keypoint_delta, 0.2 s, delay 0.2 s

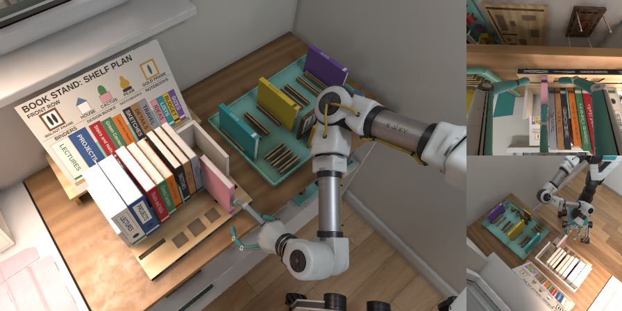R 21 934 367, -50 62 60, -87 -39 -32, 72, tips 0 -43 199, 36 21 200, -37 21 200. Base. Camera 1007, 0 85 52, 100 0 0

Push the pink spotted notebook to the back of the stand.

R463501542502502501495497499t500500500i501500500m500500500 B500500500
